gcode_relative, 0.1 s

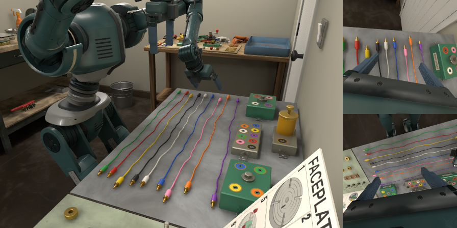R 344 -76 325, 0 0 -100, 0 100 0, 110. L 406 279 85, 28 54 -79, 95 -29 14, 110. Base. Camera 657 -809 484, -33 84 -44, 93 36 0

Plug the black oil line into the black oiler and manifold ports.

T2 G91 G1 X-10.9 Y6.5 Z3.3 A2.6 B1.0 C2.9 S110.0
